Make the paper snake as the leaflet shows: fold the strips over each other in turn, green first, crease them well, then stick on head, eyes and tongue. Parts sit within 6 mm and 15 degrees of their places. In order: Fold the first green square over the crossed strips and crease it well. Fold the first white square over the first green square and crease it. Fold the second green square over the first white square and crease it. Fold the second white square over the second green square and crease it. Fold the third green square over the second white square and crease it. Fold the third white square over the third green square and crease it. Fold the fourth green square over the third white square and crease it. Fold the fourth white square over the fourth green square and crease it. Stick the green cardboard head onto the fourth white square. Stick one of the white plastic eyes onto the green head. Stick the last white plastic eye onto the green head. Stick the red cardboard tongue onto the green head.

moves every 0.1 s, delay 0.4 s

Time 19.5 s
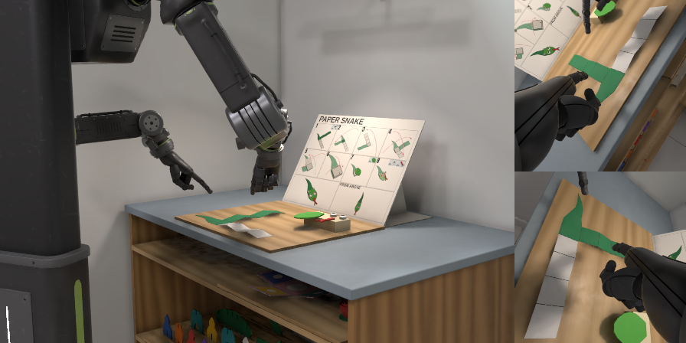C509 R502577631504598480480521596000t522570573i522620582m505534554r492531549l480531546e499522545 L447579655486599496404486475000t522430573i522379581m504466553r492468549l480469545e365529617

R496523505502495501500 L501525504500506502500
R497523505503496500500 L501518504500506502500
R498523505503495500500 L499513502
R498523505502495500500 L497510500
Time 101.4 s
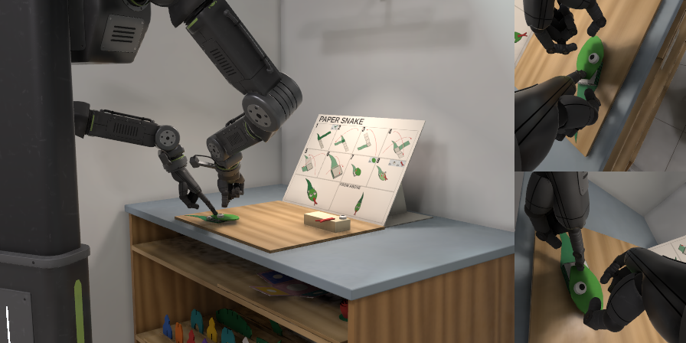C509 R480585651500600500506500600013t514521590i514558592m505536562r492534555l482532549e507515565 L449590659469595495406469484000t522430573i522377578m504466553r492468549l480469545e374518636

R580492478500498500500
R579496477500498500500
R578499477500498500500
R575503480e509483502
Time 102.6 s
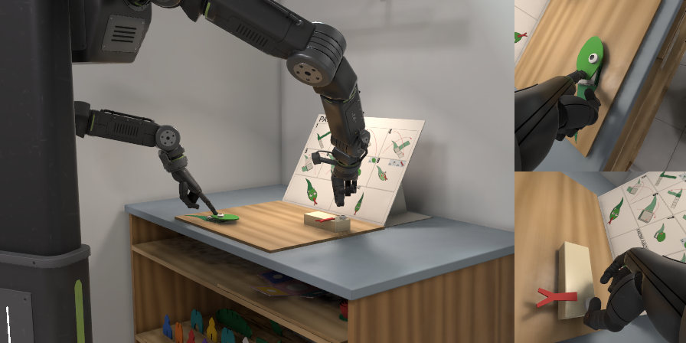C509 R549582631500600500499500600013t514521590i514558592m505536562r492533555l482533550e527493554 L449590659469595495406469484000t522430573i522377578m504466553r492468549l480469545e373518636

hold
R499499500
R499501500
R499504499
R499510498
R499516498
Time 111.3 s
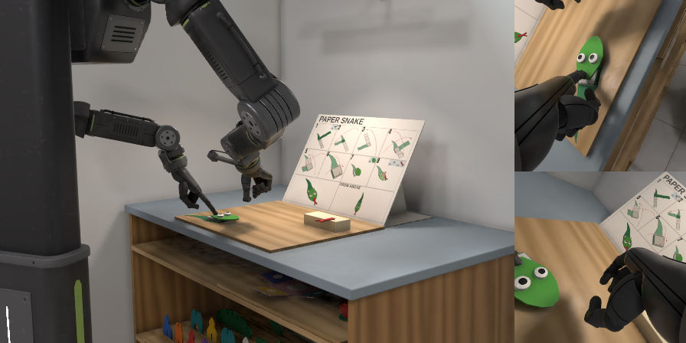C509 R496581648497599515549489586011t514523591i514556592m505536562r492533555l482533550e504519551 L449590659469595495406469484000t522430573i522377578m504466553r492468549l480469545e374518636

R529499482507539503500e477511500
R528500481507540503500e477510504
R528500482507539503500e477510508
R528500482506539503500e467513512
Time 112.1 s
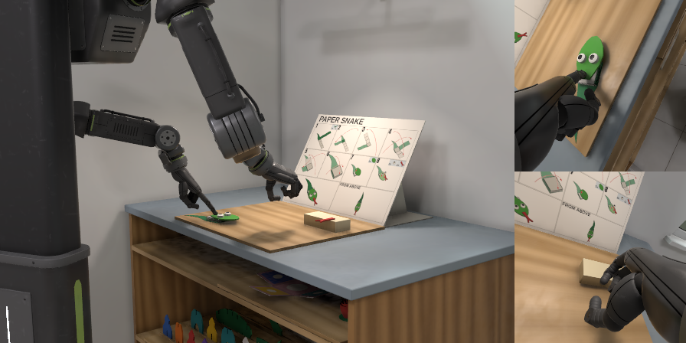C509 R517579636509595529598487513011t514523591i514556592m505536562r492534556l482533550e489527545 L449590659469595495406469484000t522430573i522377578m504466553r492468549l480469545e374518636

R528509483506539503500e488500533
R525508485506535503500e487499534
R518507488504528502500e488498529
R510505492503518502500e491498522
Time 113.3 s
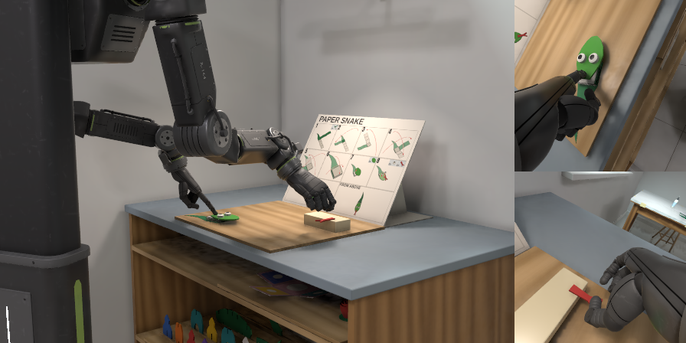C509 R537583624528592526568500427011t514523591i514556592m505536562r492534556l482533550e472530564 L449590659469595495406469484000t522430573i523377578m504466553r492468549l480469545e374518636

R503513504
R505516505499500499500
R504515504
R503511503
hold
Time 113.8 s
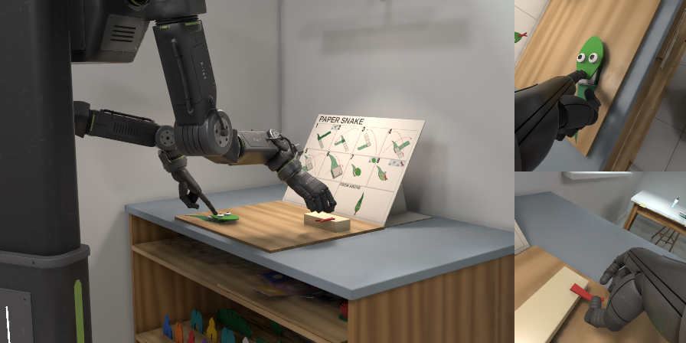C509 R538584624528592526568500427011t514523591i514556592m505536562r492534556l482533550e472530565 L449590659469595495406469484000t522430573i522377578m504466553r492468549l480469545e374518636

R500502500
hold
hold
Rt500502500i500497500
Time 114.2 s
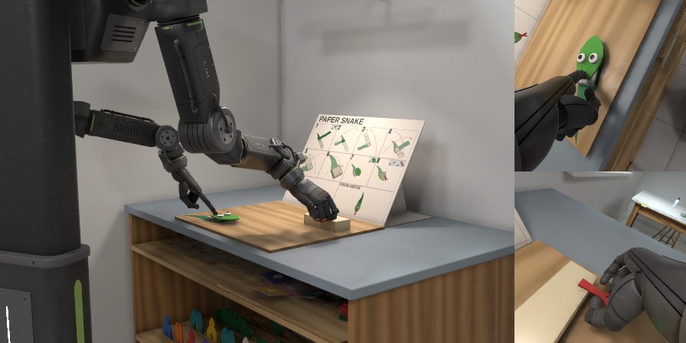C509 R539590626529592525568499427011t514523591i514556592m505536562r492534556l482533550e474529568 L449590659469595495406469484000t522430573i523377578m504466553r492468549l480469545e374518636

Rt500505500i501495500
hold
Ri501495500
Ri500495500
Rt500501500i500495500
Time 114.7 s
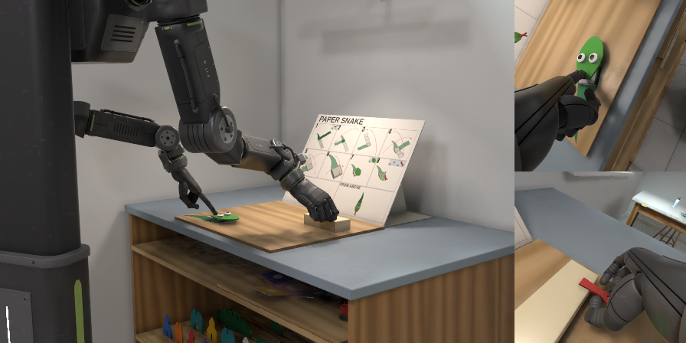C509 R539590626529592525568499427009t515524591i514555592m505536562r492534556l482533550e474529569 L449590659469595495406469484000t522430573i523377578m504466553r492468549l480469545e374518636

Rt500501500i500495500
Rt500503500i500500499
Rt500504500i500501500
Rt500504500
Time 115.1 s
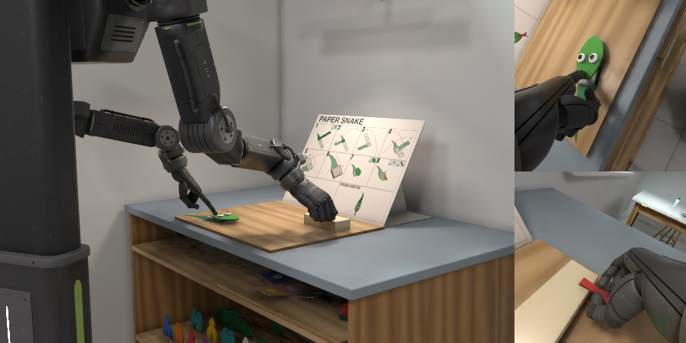C509 R539590626529592525568499427002t515528591i515549592m506536562r492534556l482533550e474529569 L449590659469595495406469484000t522430573i523377578m504466553r492468549l480469545e374518636

Rt500500499i500499500
Rt501501498i501496498r500500499
Rt501503498i501494497m500500498r500500498l500500498
R500496500m500500497r500500497
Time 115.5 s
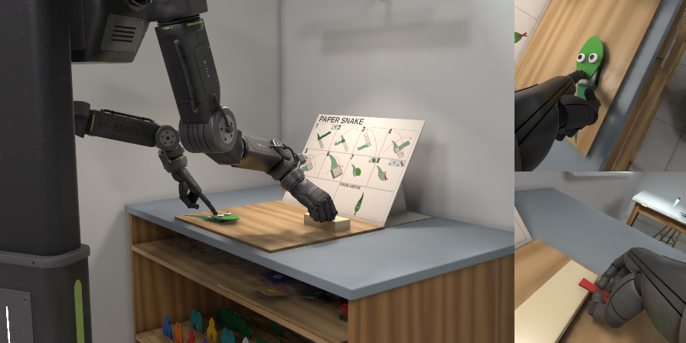C509 R539590626529592526568499427000t515531591i515548592m506536562r492534556l482533550e474529569 L449590659469595495406469484000t522430573i522377578m504466553r492468549l480469545e374518636

R499491500t500504498l501500498
R499487500t500503499i500498499m500500497r500500498l501501498
R498485499500499499500r500500498
R495487501499496499500m500500498l500501498
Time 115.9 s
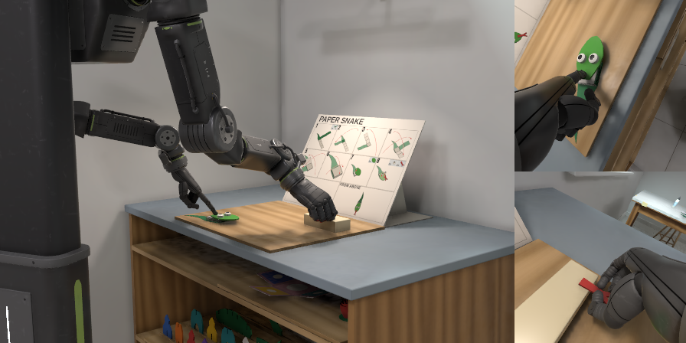C509 R539590626529592526568499427000t515531590i515548592m506536561r492534554l482533549e474529569 L449590659469595495406469484000t522430573i522377578m504466553r492468549l480469545e374518636

R489490503497491499500m500501498r500501498
R478491508493481500500
R468490512490472500500
R460492515488466500500t500503498i500497498
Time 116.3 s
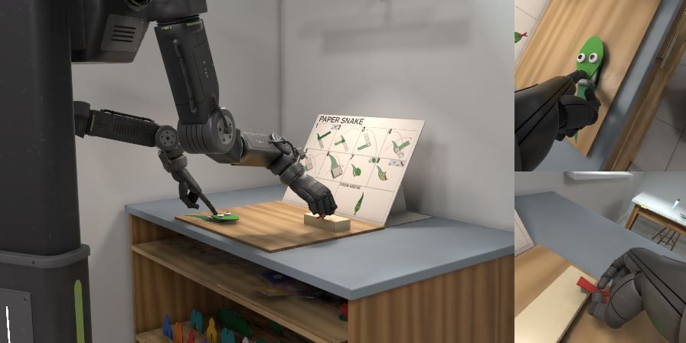C509 R539586626529592526569499427000t515531591i515547591m506536558r492534551l482534546e474529568 L449590659469595495406469484000t522430573i523377578m504466553r492468549l480469545e374518636

R457495516488464499500t501504498i501496498m500500499r500501499l500500499e497504478
R456497516488463499500i501495498r500501498
R456498517488462500500t501506497m500500498l500501498
R455499517487462500500i501494497r500501498
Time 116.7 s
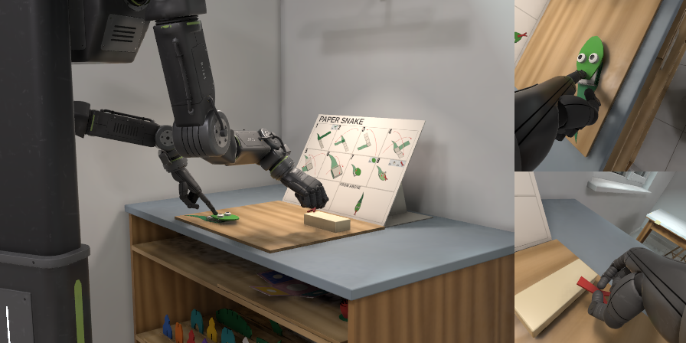C509 R532583629524594524583493445000t515531591i515547591m506537556r492535550l482534545e471530564 L449590659469595495406469484000t522430573i523377578m504466553r492468549l480469545e374518636

R456500517487462500500t500507496m500500498
R456500517488462500500i501493496
R456501517488462501500e511498496
R457504517488462501500e513498500
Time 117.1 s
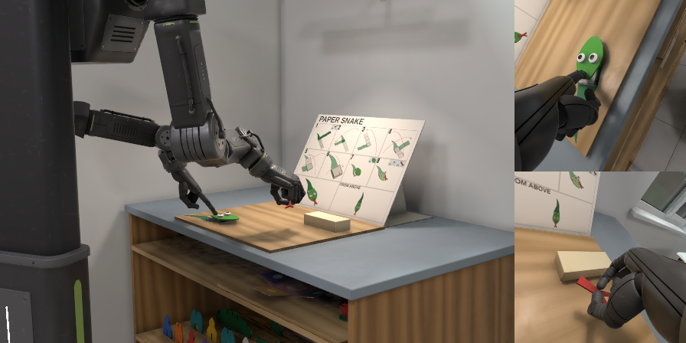C509 R519582634516597519597488480000t515531591i516547592m506537555r492535548l482534544e470532557 L449590659469595495406469484000t522430573i522377578m504466553r492468549l480469545e374518636

R458509516487462500500e513497505
R462512515488462500500e514497507
R466514513488464500500e515496509
R475512510490471501500
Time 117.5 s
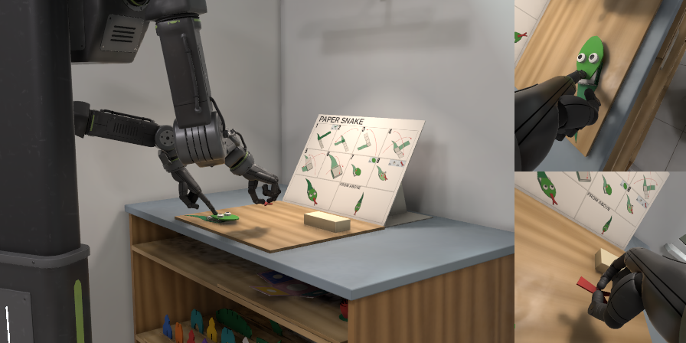C509 R502582641509599508594489531000t515531591i515547592m506537553r492536547l482535543e472532554 L449590659469595495406469484000t522430573i523377578m504466553r492468549l480469545e374518636

R483509507493479501500
R491504504496488501500
R496502501
Rt500505497i501495497
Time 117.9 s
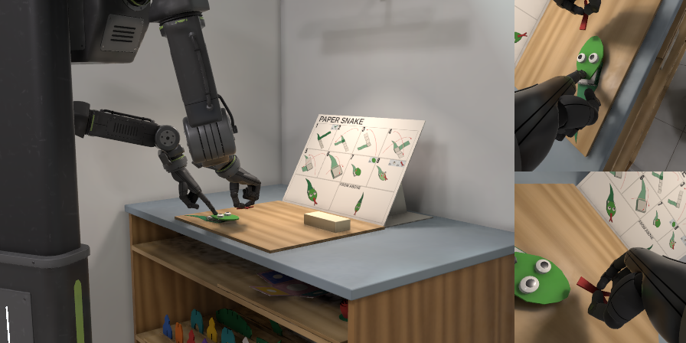C509 R490586646508600497573496568000t515531591i515547592m506537553r492536547l482535543e476531556 L449590659469595495406469484000t522430573i523377578m504466553r492468549l480469545e374518636

Rt500503498i500497498m500500501
Rm500500502r500499501l500499501
Rr500499502
Rm500500502l500499502
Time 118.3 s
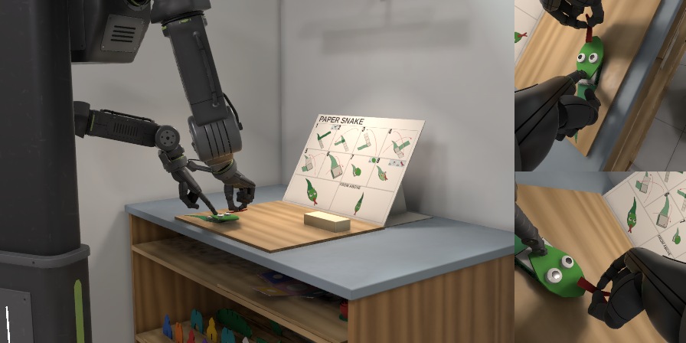C509 R486588647508599493562500578000t515531591i515547592m506537553r492536547l482535543e479530558 L449590659469595495406469484000t522430573i523377578m504466553r492468549l480469545e374518636

hold
R501502499501501502500
R503505498502502504500
R503510498503503506500
R502512498503503506500
R501512499503504506500
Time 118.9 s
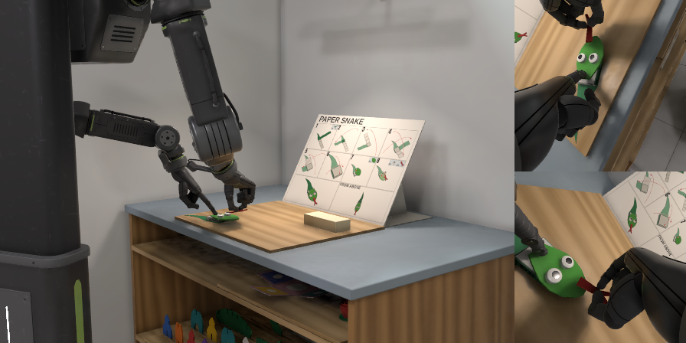C509 R487588647508599493562500578000t515531590i515547592m506537555r492535549l482534545e479530558 L449590659469595495406469484000t522430573i523377578m504466553r492468549l480469545e374518636

R500508499503503506500
R500505499502502504500
hold
hold
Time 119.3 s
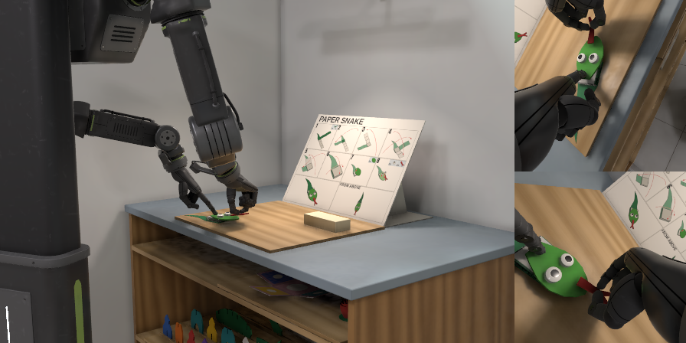C509 R487591647502600496564502576000t515531590i515547592m506537556r492535549l482534545e479530557 L449590659469595495406469484000t522430573i523377578m504466553r492468549l480469545e374518636

hold
hold
hold
hold
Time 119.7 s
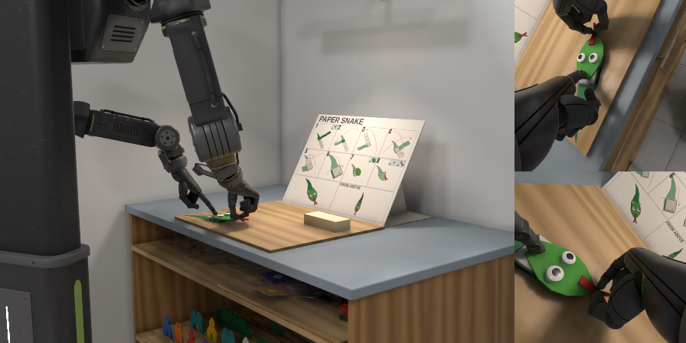C509 R487593647497600498566503575000t515531590i515547591m506537556r492535549l482534545e479530556 L449590659469595495406469484000t522430573i523377578m504466553r492468549l480469545e374518636

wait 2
Rt500502499i500498499
Rt500501500i500499500
Rt500499500i500501500
Rt500498500i500502500
Rt500497500i500503500
Rt500496500i499504500
Rt500492501i499509500m500499502r500500502l500500501
Rt500492501i499509500m500499504r500499504l501499502
Rm500500505l501499503
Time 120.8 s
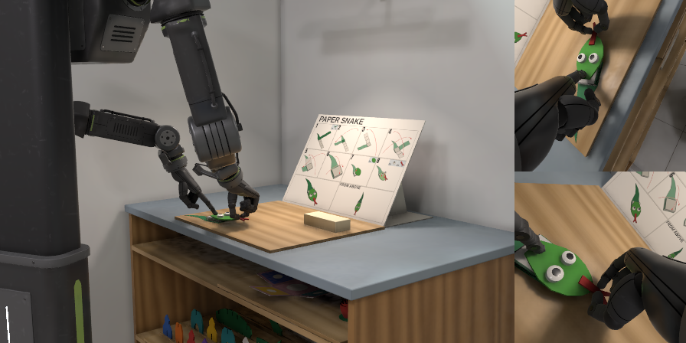C509 R487593647497600498566503575001t514529590i515548591m506537556r492535549l482534545e479530556 L449590659469595495406469484000t522430573i523377578m504466553r492468549l480469545e374518636

Rt500498499m500500504r500499504
Rr500500502
Rr500500502l500500502
R500497499m500500501
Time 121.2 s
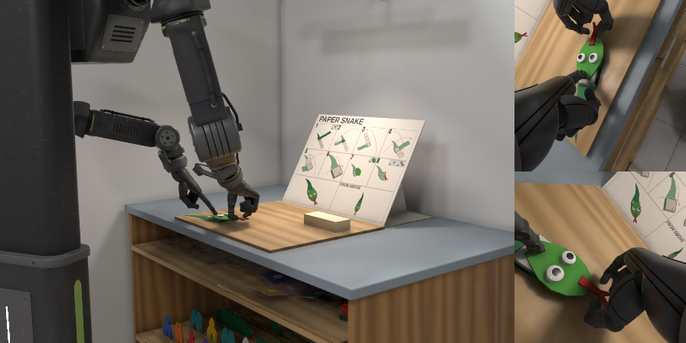C509 R487593647497600498566503575013t514521591i514558592m506536559r492534552l482533547e479530556 L449590659469595495406469484000t522430573i523377578m504466553r492468549l480469545e374518636

R500493499
R500487499 L500498499
R499481499 L503492500
R500480498 L503489498500497500500
R502482495 L500489492501493498500
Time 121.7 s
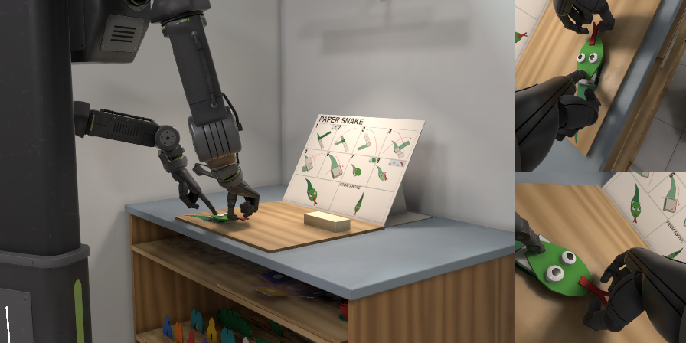C509 R487593647497600498566503575015t514520590i514559592m506536562r492534555l482533549e479530556 L449590659469595495406469484000t522430573i523377578m504466553r492468549l480469545e374518636

R507481488 L493489485502489496500
R512475479 L485487479502487495500
R515469472 L479483475502486494500
R517466470 L477481473502486494500
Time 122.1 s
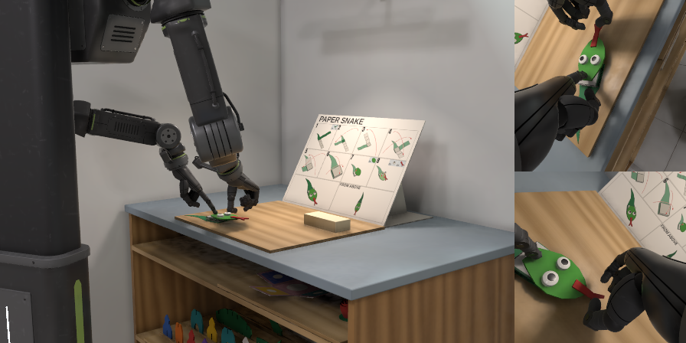C509 R487588647497600499566503575015t514520590i514559592m506536562r492534556l482533550e479530555 L449589659469595494407468484000t522430573i522379581m504466553r492468549l480469545e374518636

R516469472 L480483474503486494500
R513476479e517492481 L485489478502486494500
R508485486 L491494484502488495500
hold
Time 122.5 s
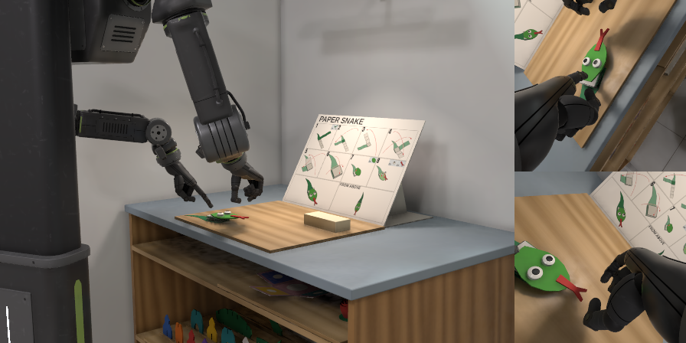C509 R491580641497600499566503575015t514520590i514559592m506536562r492534556l482533550e483529548 L446584654475597492408474470000t522430573i522379581m504466553r492468549l480469545e364521633

R501497497
L499500498500499499500
hold
hold
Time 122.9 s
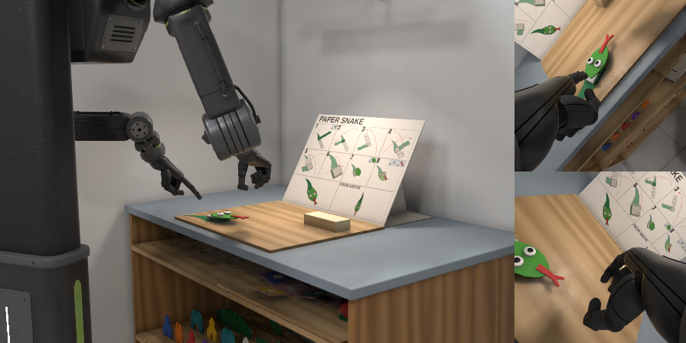C509 R495572634497600499566503575015t514520590i514559592m506536562r492534556l482533550e488527541 L441580647482598492412481457000t522430573i522379581m504466553r492468549l480469545e354524627

hold
hold
hold
hold
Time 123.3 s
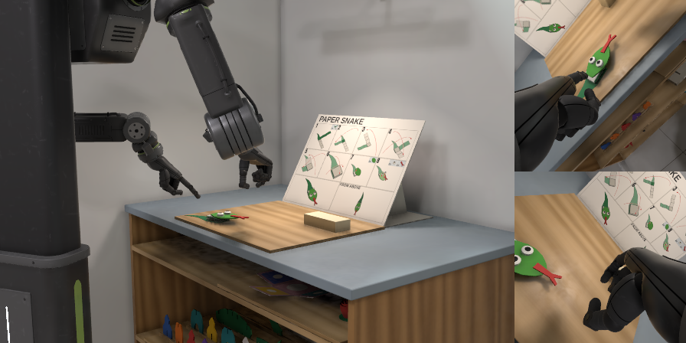C509 R496571633497600498566503575015t514520590i514559592m506536562r492534556l482533550e489526540 L440580646485599492414483453000t522430573i522379581m504466553r492468549l480469545e353524625

hold
hold
hold
hold
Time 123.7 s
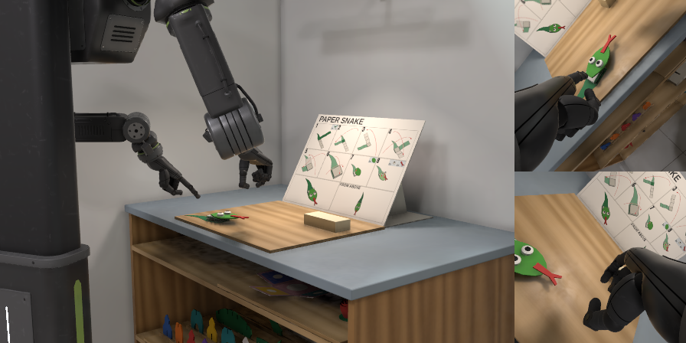C509 R496571633497600498566503575015t514520590i514559592m506536562r492534556l482533550e489526540 L440580645485599492414483453000t522430573i522379581m504466553r492468549l480469545e353524625

hold
hold
hold
hold
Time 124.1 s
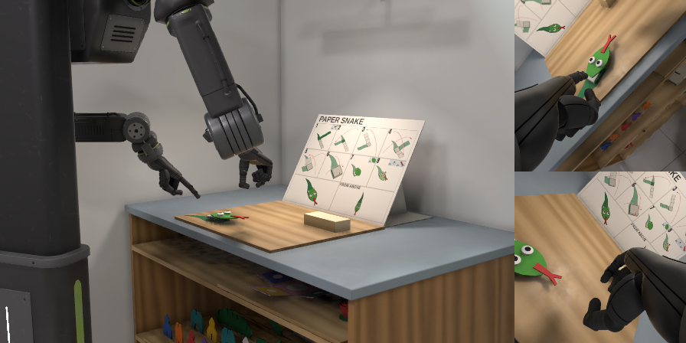C509 R496571633497600498566503575015t514520590i514559592m506536562r492534556l482533550e489526540 L440580645485599492414483453000t522430573i522379581m504466553r492468549l480469545e353524625

done
